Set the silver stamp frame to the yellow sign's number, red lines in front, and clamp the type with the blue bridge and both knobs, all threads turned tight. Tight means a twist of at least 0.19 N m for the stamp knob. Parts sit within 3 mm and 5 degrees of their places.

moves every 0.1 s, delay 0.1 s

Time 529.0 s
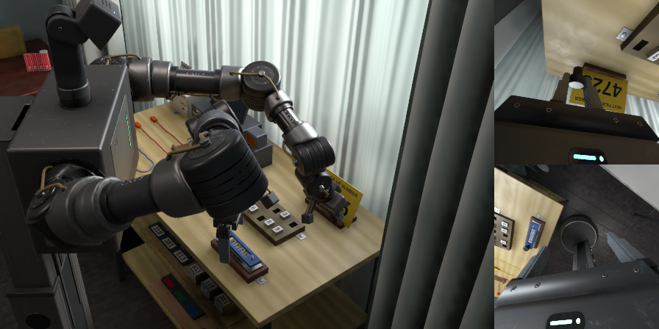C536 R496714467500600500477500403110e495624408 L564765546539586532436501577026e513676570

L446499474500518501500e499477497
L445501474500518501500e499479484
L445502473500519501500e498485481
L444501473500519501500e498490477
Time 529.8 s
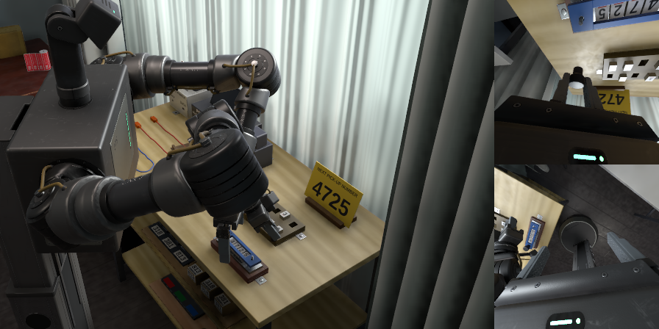C536 R496714467500600500477500403110e495624408 L521764526550586508483500599026e511661557

L468515484500510501500
L482518492500506501500
L493516497500503500500
L499509500
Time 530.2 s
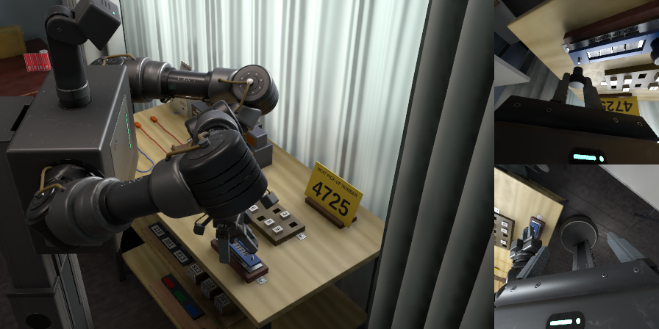C536 R496714467500600500477500403110e495624408 L509770521550587503496500600026e509667546

hold
L499500500
hold
hold
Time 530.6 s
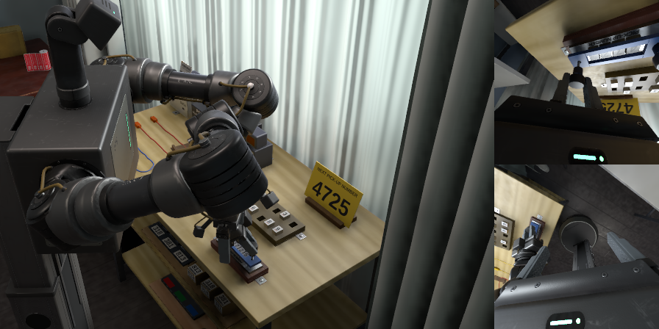C536 R496714467500600500477500403110e495624408 L509771521550587502496500600026e509669546

L500502500
L501505500
L500507500
L500507500
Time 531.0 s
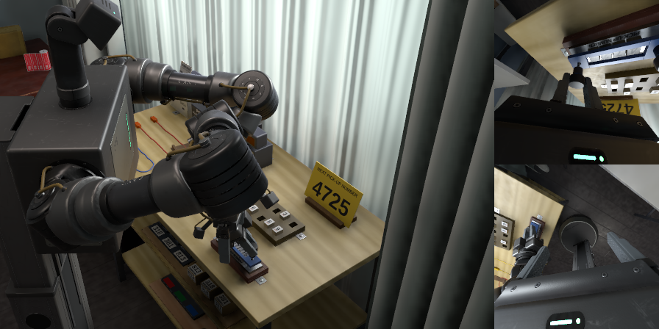C536 R496714467500600500477500403110e495624408 L509772521550587502496500600026e509670545

L500507500
L500506500
L500504500
hold
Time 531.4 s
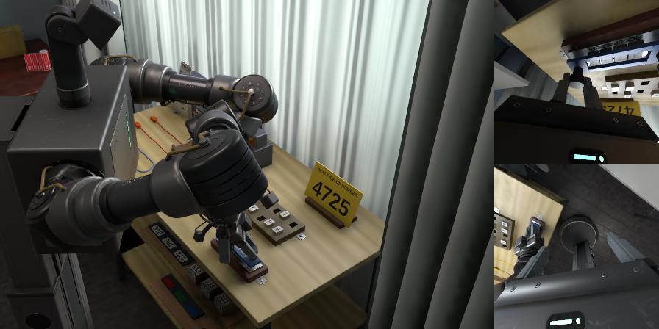C536 R496714467500600500477500403110e495624408 L509775521550587502496500600026e509673546

hold
hold
L500502500500500500510
hold
hold
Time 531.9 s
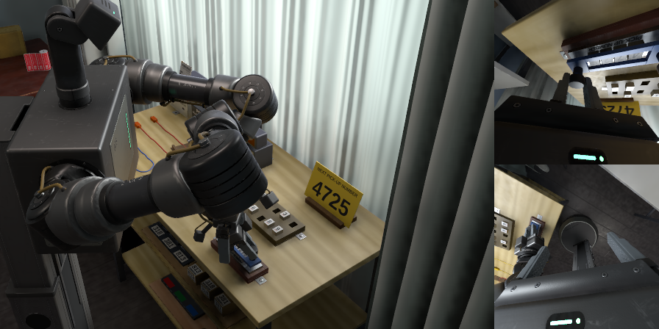C536 R496714467500600500477500403110e495624408 L509775521550587502496500600033e509673546

L500500500
L500499500499493502500
L499499501499480504500
L499499501498467507500
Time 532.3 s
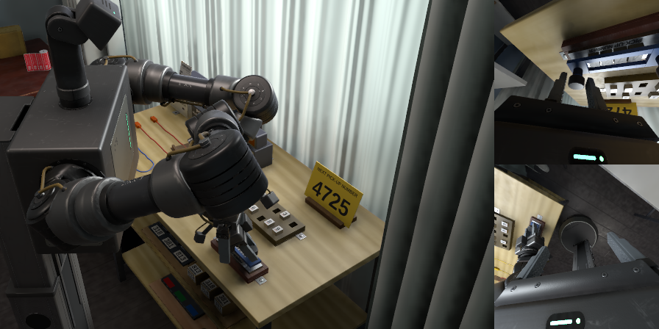C536 R496714467500600500477500403110e495624408 L509775521548587505490500599036e509673546

L499500501497458508500
L499500501496454509500
L498500501494452508500
L498500501492452507500
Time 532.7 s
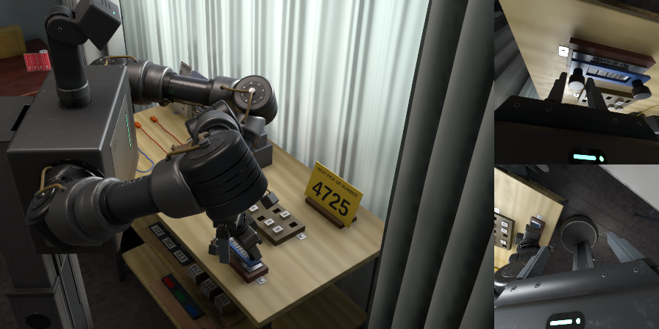C536 R496714467500600500477500403110e495624408 L509775521529593524437500577036e509674546

L499500501491451506500
L499500500491451504500
L499500500490451503500
L499500499490452501500e503481519
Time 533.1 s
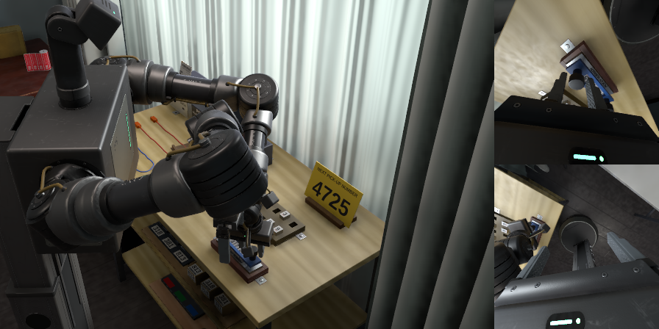C536 R496714467500600500477500403110e495624408 L508775521505597524402500520036e511677554

L499500500490452499500
L500498499490452497500
L499500499490452496500
L501500500492455495500e501511529
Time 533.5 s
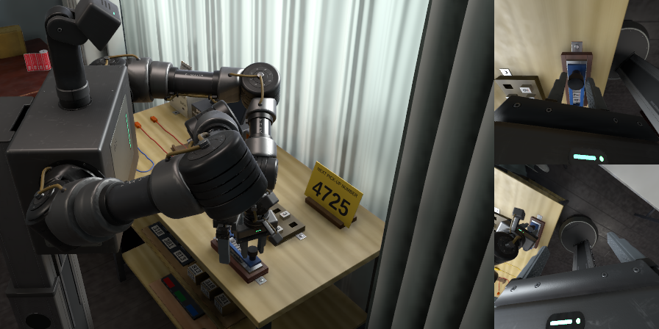C536 R496714467500600500477501403110e495625408 L508775520496599509411500454036e513675564

L500500501494462495500
L500499500496473496488
L499499499498487498500
hold
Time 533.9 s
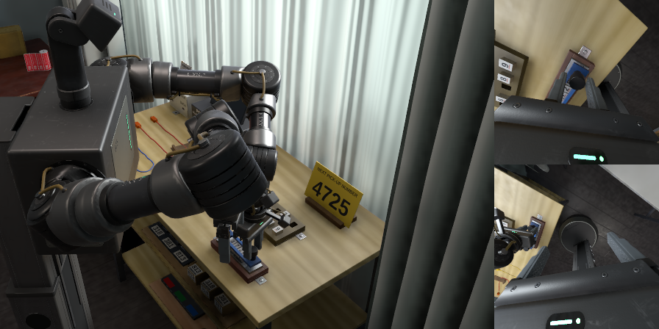C536 R496714467500600500477500403110e494625408 L508775521500600500441500419036e513679574

hold
L500500500500500500500
hold
L500500500500500500496
hold
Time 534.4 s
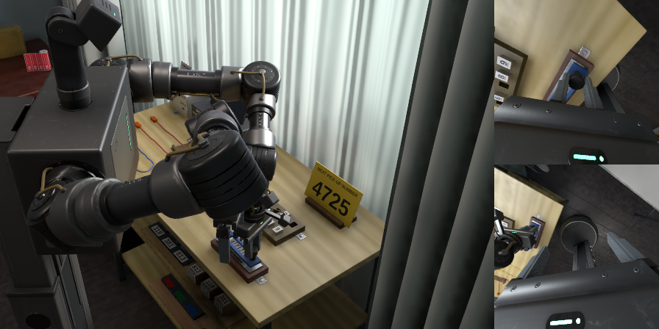C536 R496714467500600500477500403110e494625408 L508775520500600500442500418027e513679574

hold
L500500500500523500500
L500500500500546499500e500490496
L500500500500560500500
L500500500500561500500e501487493
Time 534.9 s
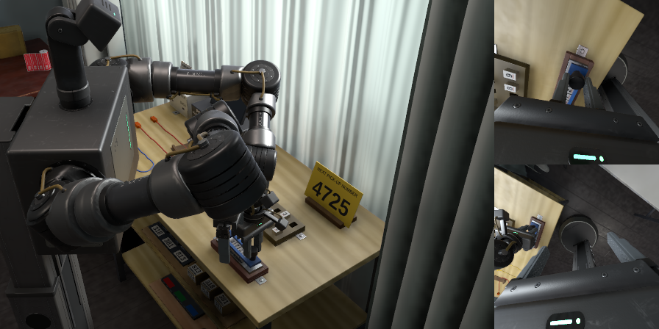C536 R496714467500600500477500403110e494625408 L508775521500600500421500438027e513677574

L500500500500560500500
L500500500500560500500e500486492
L500500500499560500500
L500500500500561500500
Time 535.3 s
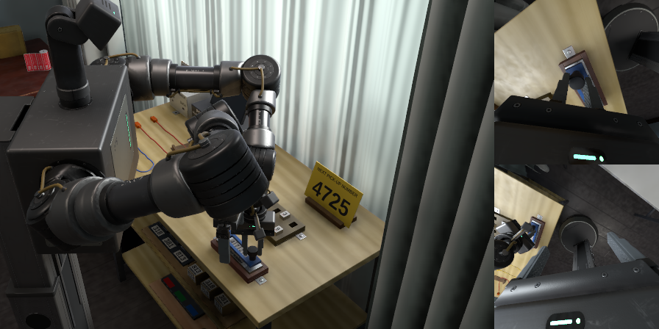C536 R496714467500600500477500403110e495625408 L508775521500600500401500517027e513672571

L499500500500561500500e499489491
L499500500499560500500
L499500500500560500500e499487491
L499500500500560500500e499493495
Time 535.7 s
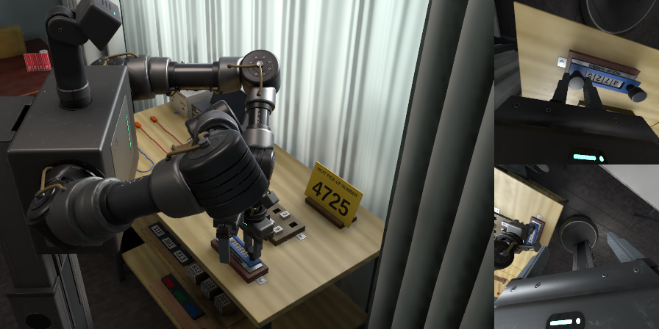C536 R496714467500600500477500403110e495625408 L508775521500600500447500585027e513667568

Re499497502 L499500500500561501500
L499500500500560501500e500500500
L499500500500560500500e501505504
L499500500500560501500
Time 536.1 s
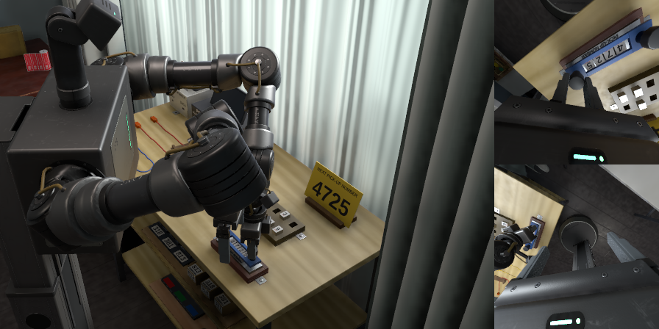C536 R496713467500600500477500403110e494624408 L508775520500600500527500596027e513665566

L500500500500560501500e500498499
L500500500500560500500e500499500
L500500500500560500500
L500500500500561500500e500502502
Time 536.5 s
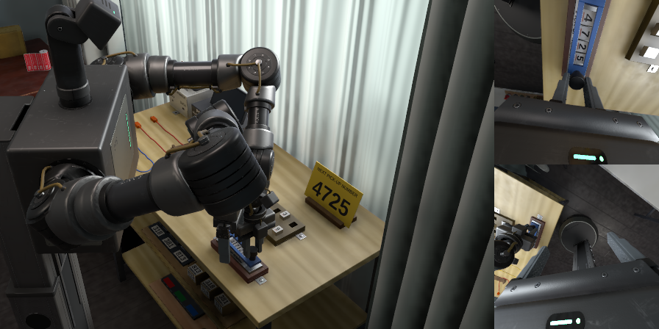C536 R496714467500600500477500403110e494624408 L508775520500600500589500546027e513665566

L500500500500561500500
L500500500500560500500e500504501
L500500500500560500500
L500500500500560500500e500499498
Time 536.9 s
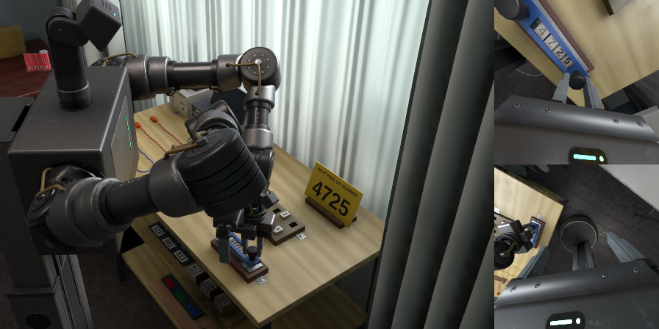C536 R496714467500600500477500403110e494624408 L508775520500600500594500465027e513665567

L500500500500560500500e500501500
L500500500500556500510
L500500500500537500500
hold
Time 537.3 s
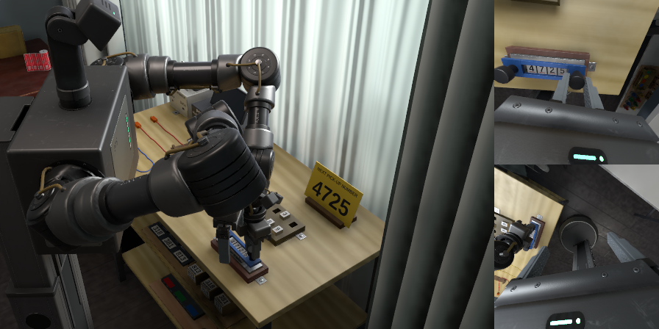C536 R496714467500600500477500403110e494624408 L508775520500600500538500408027e513665567

hold
hold
L500500501500500500500
hold
hold
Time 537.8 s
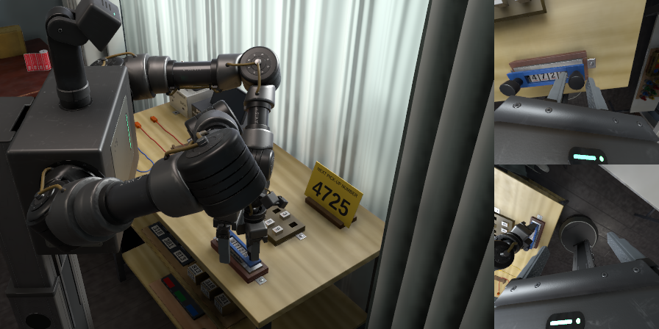C536 R496714467500600500477500403110e494624408 L508775520500600500525500403037e512664566

hold
L500500500500477500500
L500500500500454500500
L500500500500441500500
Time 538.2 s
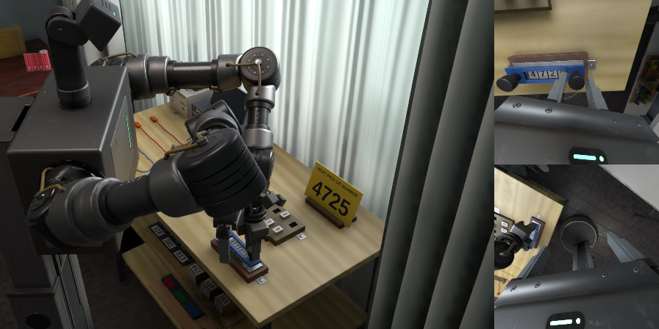C536 R496714467500600500477500403110e494624408 L508775521500600500543500410037e513665567

L500500500500440500500
L500500500500440500500
L500500500500440500500
L500500500500439500500
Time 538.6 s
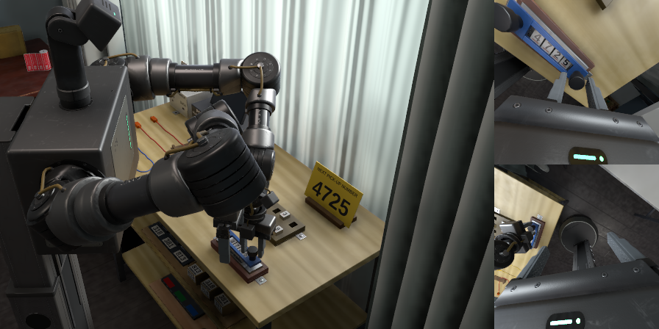C536 R496714467500600500477500403110e494624408 L508775521500600500596500471037e513670570

L500500500500440500500
L500500500500440500500e500510504
L500500500500439500500
L499500500500440500500
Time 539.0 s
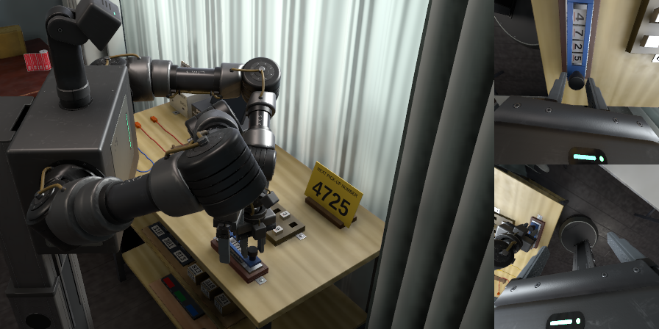C536 R496713467500600500477500403110e494624408 L508775520500600500586500551037e513675573

L499501500501440500500
L500500500500440500500
L500500500500440500500
L500500500500440500500e500497499
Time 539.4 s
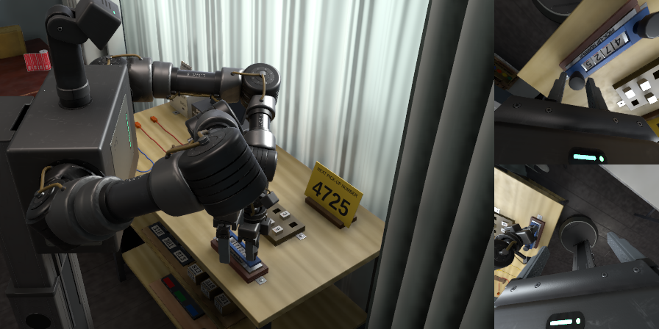C536 R496714467500600500477500403110e494624408 L508775520500600500519500598037e513680575

L500500500500440500500
L500499500500440500500e500498499
L499501500500440500500e501499499
L500499500500441500500
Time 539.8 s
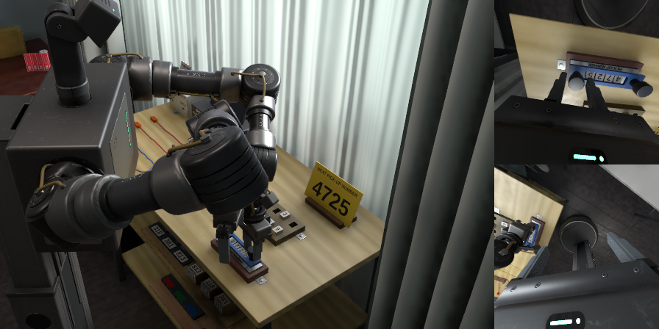C536 R496714467500600500477500403110e495623409 L508775520500600500441500581037e513681575

L500499500500440500500e500501500
L500498500500440500500e500496499
L500501501500440500500
L500501500500440501500e500500499
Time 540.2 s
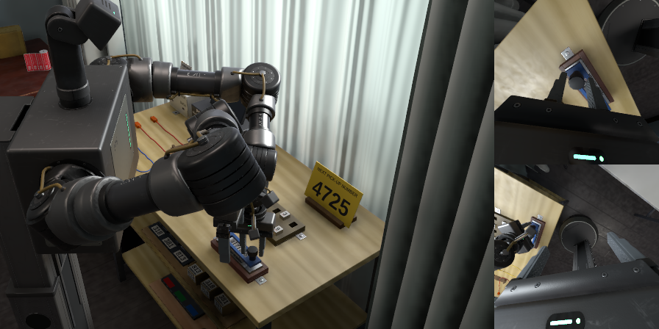C536 R496714467500600500477500403110e494624408 L508775520501600500401501511037e513680575

L500500500500440501500e500497499
L500500500500440500500
L499500500500443500500
L500500500500463500500
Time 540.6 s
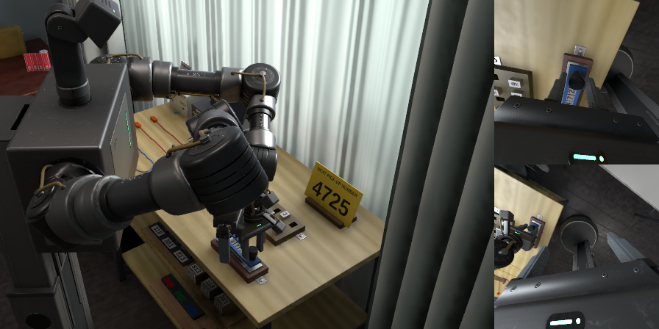C536 R496714467500600500477500403110e495623408 L508775520500600500425500434037e513680575

L500500500500484500500
L500500500
L499500500500500500487e501496499
hold
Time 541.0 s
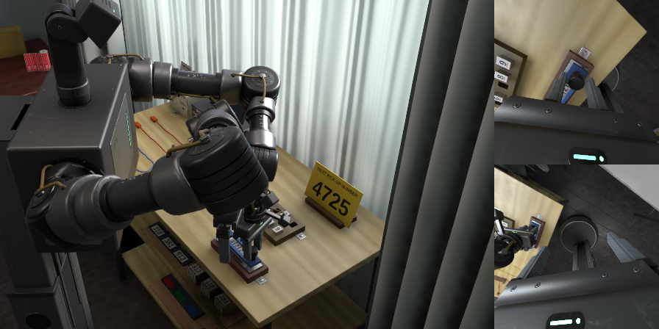C536 R496714467500600500477500403110e495623408 L508775520500600500443500418037e513683576

hold
hold
L500499500
L500499500500500500496
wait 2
L500499500500523500500
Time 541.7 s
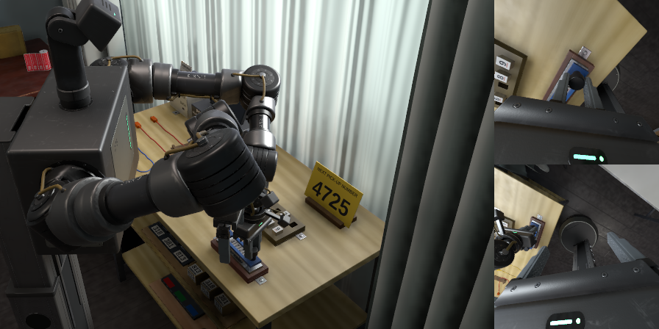C536 R496714467500600500477500403110e494624408 L508775520500600500442500418027e513682575

L500499500500547500500
L500499500500559500500
L500499500500560500500e501486493
L500499500500560500500
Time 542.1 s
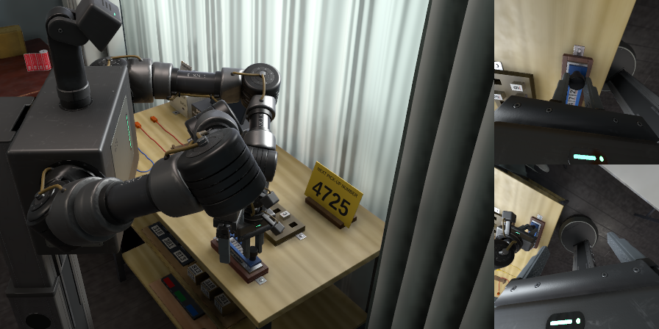C536 R496714467500600500477500403110e494624408 L508776521500600500410500456027e513680575

L500499500500560500500
L499499500500560500500
L499499500500561500500e501487494
L499499500500561500500
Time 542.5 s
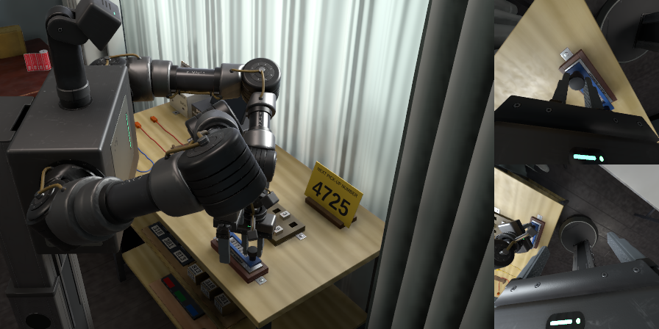C536 R496714467500600500477500403110e494624408 L508776521500600500407500537027e513675572

L499499500500560500500e500486493
L499499500500560500500
L499499500500560500500
L499499500500560500500e499486492
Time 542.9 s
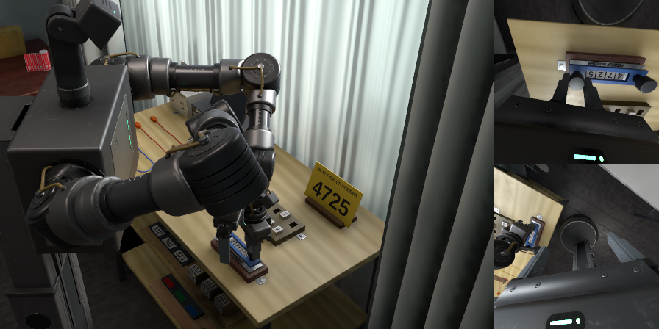C536 R496714467500600500477500403110e495624408 L508776520500600500465500594027e513670569

L499499500500560500500
L499499500500560500500e499492494
L499499500500560500500e500497499
L500499500500560501500
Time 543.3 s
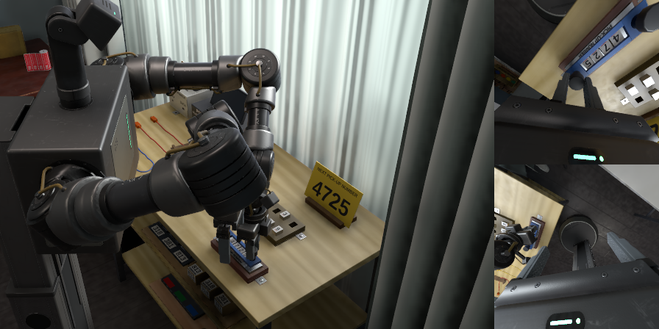C536 R496714467500600500477500403110e494624408 L508776520500600500546500589027e513666566

L500499500500560501500e500501502
L500499500500560500500
L499499500500560500500e500504502
L500499500500560500500
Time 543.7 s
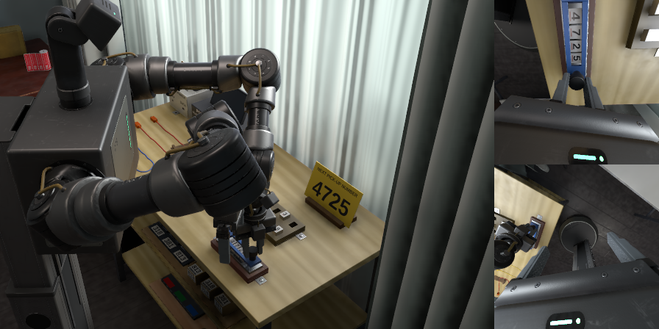C536 R496714467500600500477500403110e494624408 L508776520500600500597500526027e513666566

L500499500500560500500e500501501
L500499501500560500500e500499500
L499499500500560500500
L500499500500561500500
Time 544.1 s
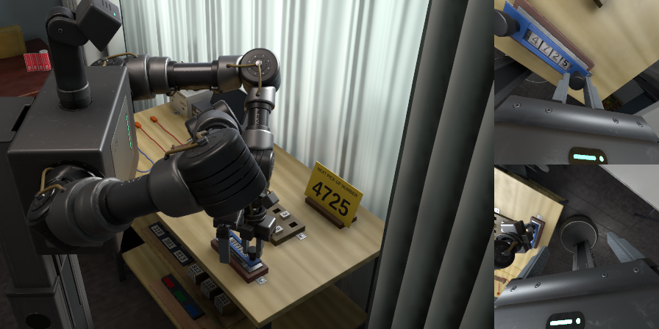C536 R496714467500600500477500403110e494624408 L508776520500600500584500447027e513666567

L500499500501557500510
L500499500500537500500
L500499500500516500500
hold
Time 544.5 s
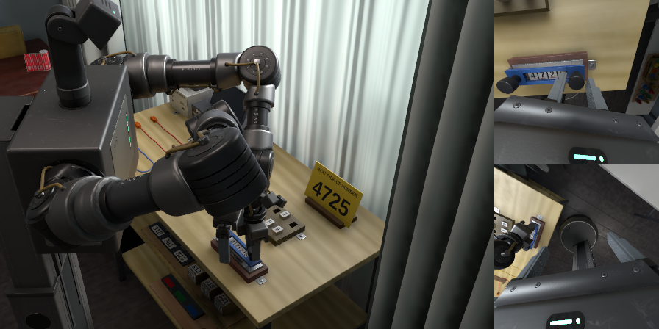C536 R496714467500600500477500403110e494624408 L508775520500600500528500404037e512662564

hold
hold
hold
L499500500500476500500
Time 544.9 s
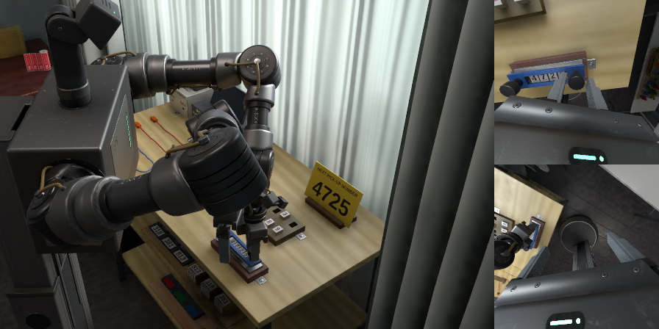C536 R496714467500600500477500403110e494624408 L508775520500600500525500403037e512662564

L499500500500453500500
L500500501500441500500
L500500501500440500500
L500500500500440500500
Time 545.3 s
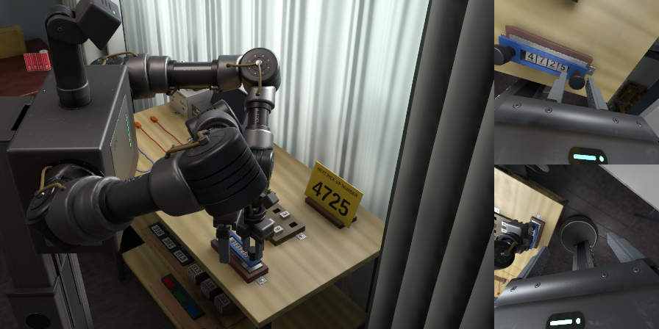C536 R496714467500600500477500403110e494624408 L508775520500600500576500435037e513666567

L500500500500440500500
L500500500500440500500
L500500500500440500500
L500500500500440500500
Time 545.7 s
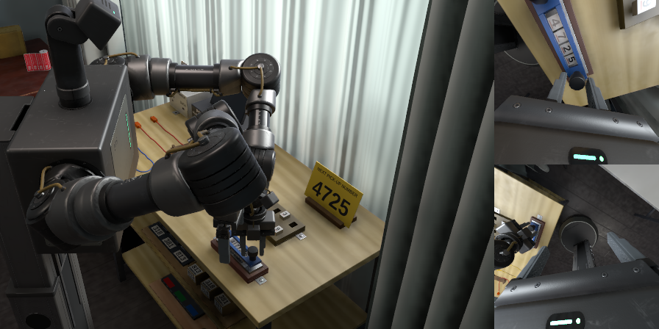C536 R496714467500600500477500403110e494624408 L508775520500600500599500512037e513671570

L500500500500440500500
L500500500500440500500e500507503
L500500500500440500500
L499500500500440500500
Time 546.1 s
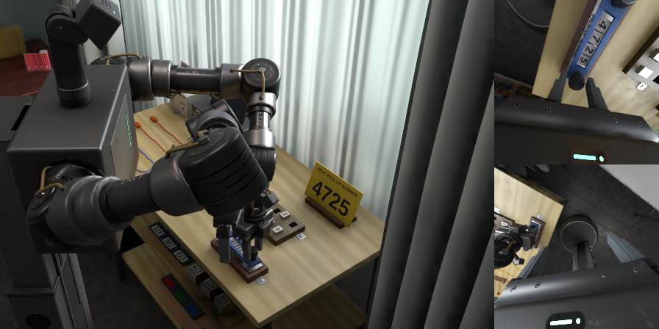C536 R496714467500600500477500403110e494624408 L508775521500600500558500582037e513676573

L499500500500440500500
L500500500500440500500
L500500500500440500500
L500500500501440500500e500497498
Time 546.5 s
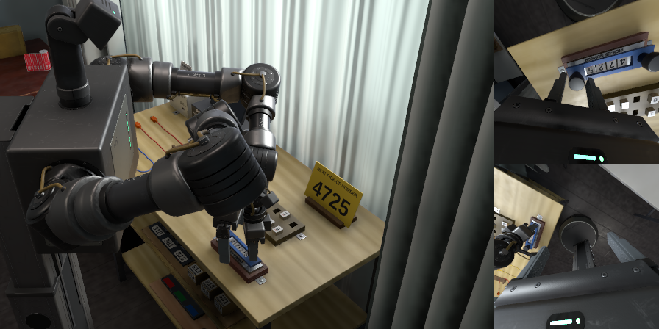C536 R496714467500600500477500403110e494624408 L508776521500600500478500598037e513681575

L500500500501440500500
L500499499500440500500e500497498
L499501500500440500500e500498500
Re498502500 L501499501500440500500
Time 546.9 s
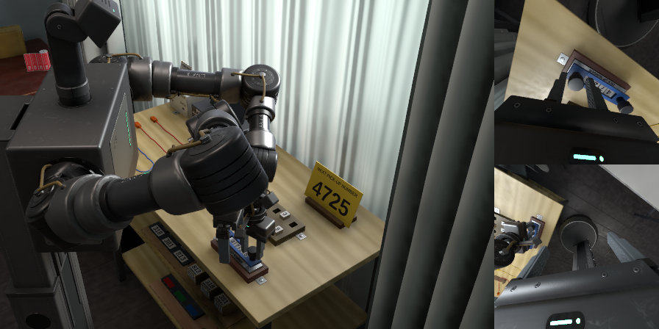C536 R496714467500600500477500403110e495623408 L508776520500600500413500550037e513681575

L500500500500439500500e501498499
L499500500500440500500e501496498
L500498500500441500500
L500499500500440500500e499506503
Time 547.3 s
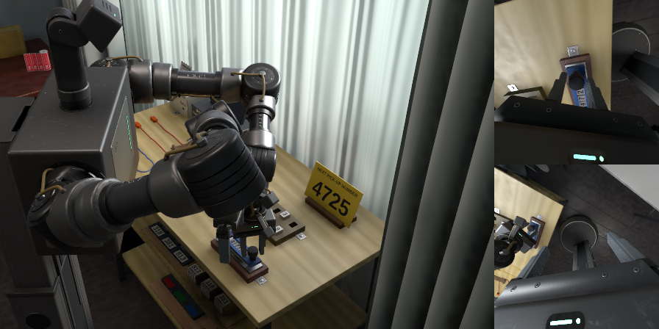C536 R496713467500600500477500403110e494624408 L508775520500600500405500470037e513680575

L500501500500443500500e500500500
L500501500500462500500
hold
hold
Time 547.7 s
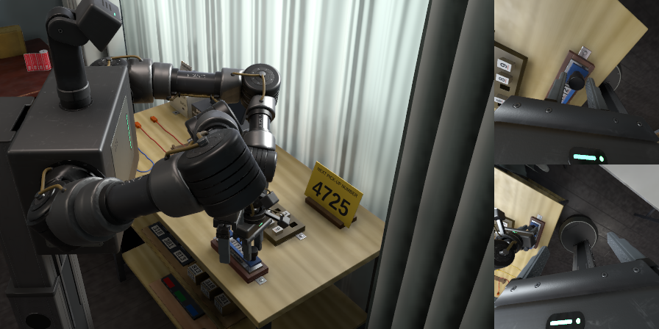C536 R496714467500600500477500403110e494624408 L508776520500600500442500419037e513681575

L500499500500500500487
hold
hold
hold
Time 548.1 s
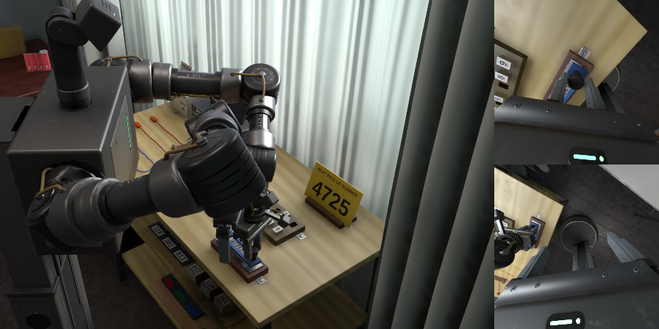C536 R496714467500600500477500403110e494624408 L508775520500600500442500418028e513681575

hold
hold
L500500500500523500496e500494499
L500500500500546500500
L500500500500559500500e501487495
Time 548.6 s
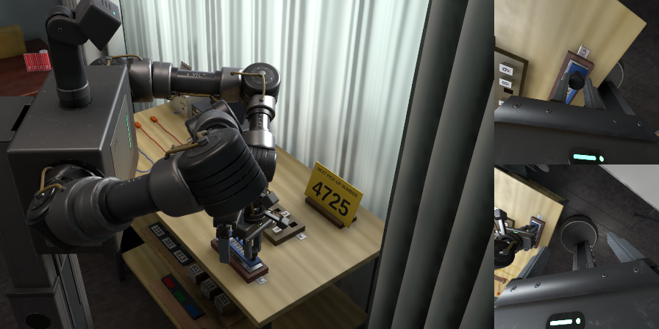C536 R496713467500600500477500403110e494624408 L508775520500600500428500431027e513680574

Re499502500 L499500500500560500500
L499500500500561500500
L500500500500561500500
L500500500500560501500
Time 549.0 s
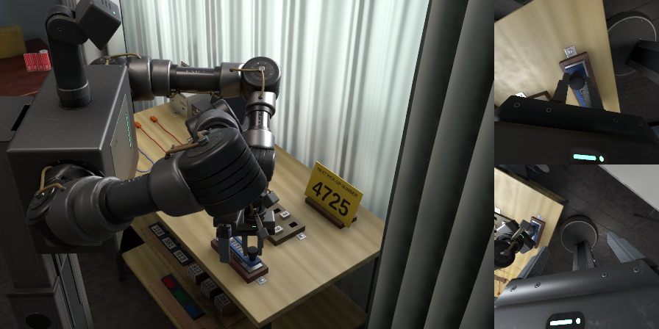C536 R496713467500600500477500403110e494624408 L508775520500600500400500507027e513675572

L500500500500560500500e500487492
Re500500501 L499500500500560500500
L499500500500561500500
L499500500500561500500e499488491
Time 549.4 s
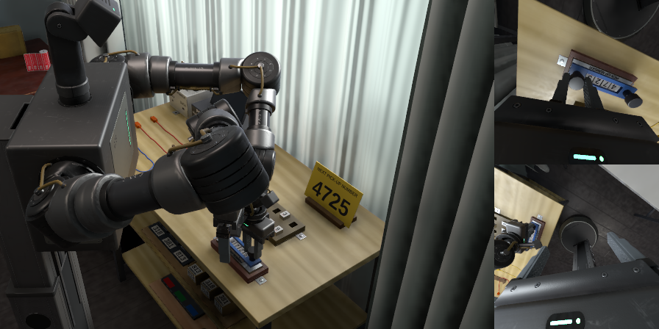C536 R496714467500600500477500403110e495623409 L508775520500600500438500578027e513670570

L499500500500560500500
L499500500500560500500e499493494
L499500500500560500500e500497499
L500500500500560500500e500499499
